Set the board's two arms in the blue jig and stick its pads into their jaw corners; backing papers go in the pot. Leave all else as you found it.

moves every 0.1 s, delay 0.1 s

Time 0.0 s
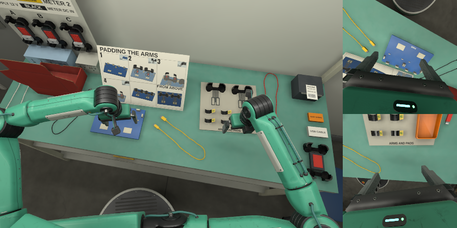C567 R564705321499600500599501510110e596663234 L443703328500600500401500490110e354663310

R499499498 L499499499
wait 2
R498500498500501501500
R496502497e501506502
R494503497501501502500e502510500
R493504497501502503500e502512501
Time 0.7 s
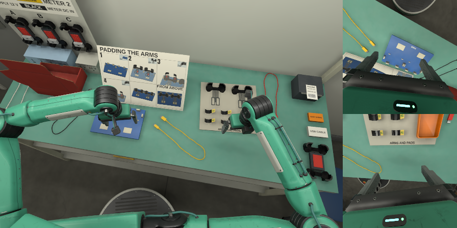C567 R564706320498600500600502509110e597663234 L444703328500600500401500490110e354663310

R491504497500502503500e502513503
R489505497500502504500e502514503
R487506497500502504500e502516504
R485506497500502504500e502517505
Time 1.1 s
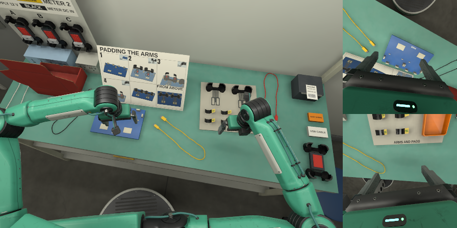C567 R560708320493600500600507506110e597668234 L444704328500600500401500490110e354663310

R482506497500502505500e502519506
R480506498500502505500e501519509
R477505499500501505500e502520510
R475505500499501505500e500520513
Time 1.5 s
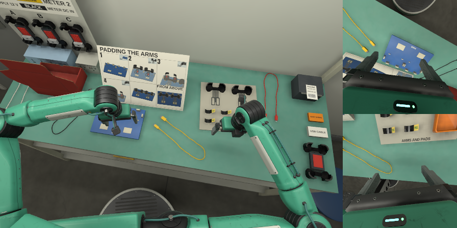C567 R552711319486599500599514503110e598674235 L444703328500600500401500490110e354663310

R472503501499500505500e499519516
R470502500499500505500e499518517
R468500500500500504500e498515518 Le501501499
R468499500500499503500e498513520
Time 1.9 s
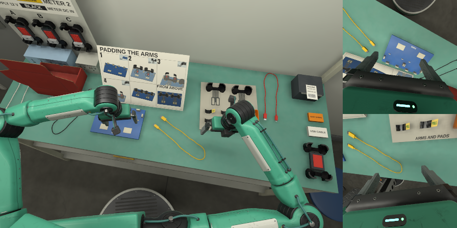C567 R541713319479598499598521503110e598681241 L444704328500600500401500490110e354662310

R465497500500498503500e496510524
R464496499499498503500e496507525
R466495499499498502500e495504525
R467493498499498500500e494500525 Le501502500
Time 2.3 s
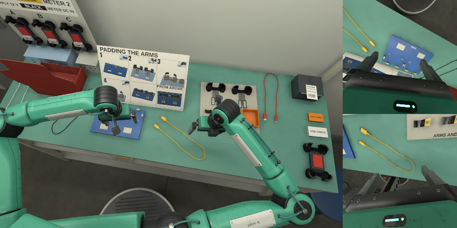C567 R527712319476597498597524505110e596685249 L444704328500600500401500490110e354662310

R468492496500497499500e494496525
R470491495500497498500e493494524 Le500501500
R472491495500498498500e493492524
R474491494500498497500e492489522 Le501500500
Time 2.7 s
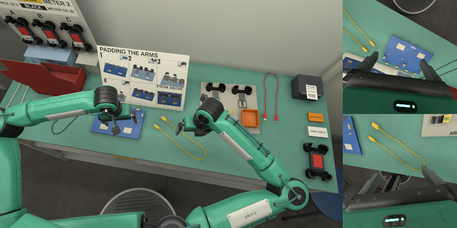C567 R514709318478598496597522508110e593684259 L443703328500600500401500490110e354662310

R476491493500498497500e492486519
R479491493501499496500e492486518
R482491493501499495500e492485517
R484492492501499495500e492484515
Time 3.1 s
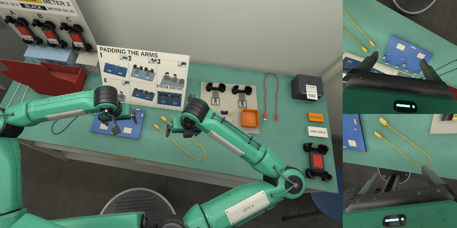C567 R505705315484599497598516510110e590678268 L444703328500600500401500490110e354662310

R487492492501499495500e494483511
R489493492501500495500e493482510
R491493493501500495500e493483509
R492494494501500496500e494485507
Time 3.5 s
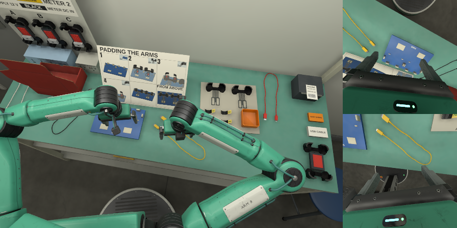C567 R500703312492600498599508511110e586671273 L444704328500600500401500490110e354662310

R494495494501500496500e494487506
R495496495501501496500e494488506
R496496496e496490503
R497497497500501498500e497493503
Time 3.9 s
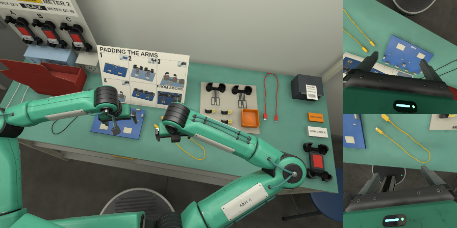C567 R498701310498600500599502511110e584665275 L444704328500600500401500490110e354662310

R498498497e497496503
R498498498501500499500e498497502
R499498498
hold
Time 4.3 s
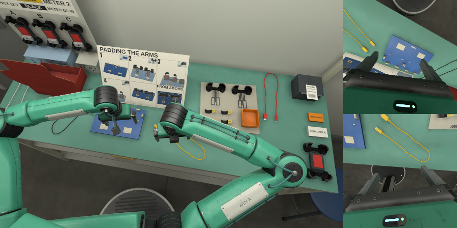C567 R498701309499600500599501510110e583663276 L444704328500600500401500490110e354662310

hold
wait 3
R498499498
R498498498
hold
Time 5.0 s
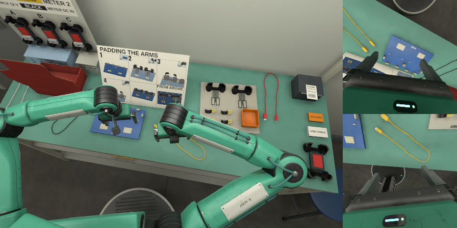C567 R498701309499600500599501510110e583662275 L444704328500600500401500490110e354662310

hold
hold
B500498499
B500492497
B501483495
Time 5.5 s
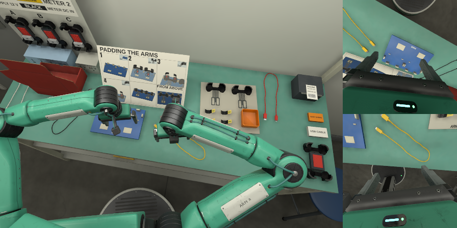C567 R498700309499600500600501510110e584662275 L444704328500600500401500490110e354662310

B501474492
B501466488
B501458486
B502451484
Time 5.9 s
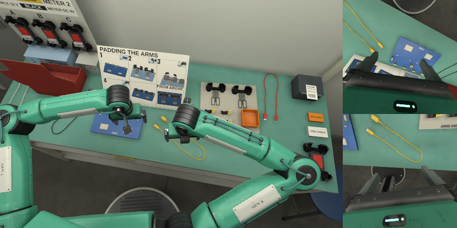C567 R510700309499600500600501508110e595662273 L456704330500600500400500492110e367662313

B502445482
B502440480
B501436478
B501432477
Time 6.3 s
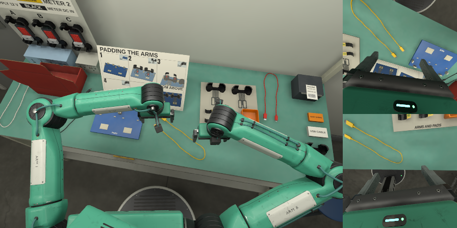C567 R538700308499600500600501502110e621662268 L485704331500600500400500497110e395662319

B502430476
B502428476
B502428476
B501430477
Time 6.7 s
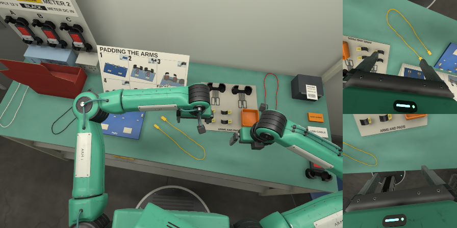C567 R575700304499600501600501495110e655662258 L524703331500600500400500504110e433662325

B501431477
B502434478
B502439479
B502444481
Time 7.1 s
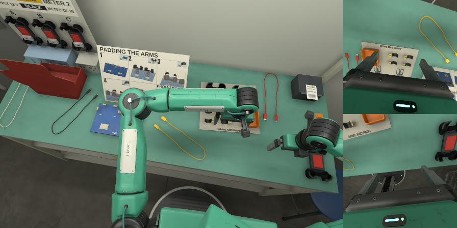C567 R610700297499600501599501489110e687662247 L561703328500600500401500511110e470662328

B501450483
B501456485
B501464487
B501472491
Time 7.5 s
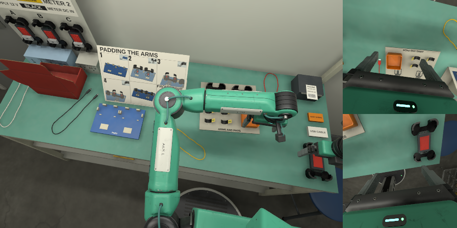C567 R637700291499600501599501484110e710662236 L589704324500600500401500516110e497662329

B501480494
B501489496
hold
hold
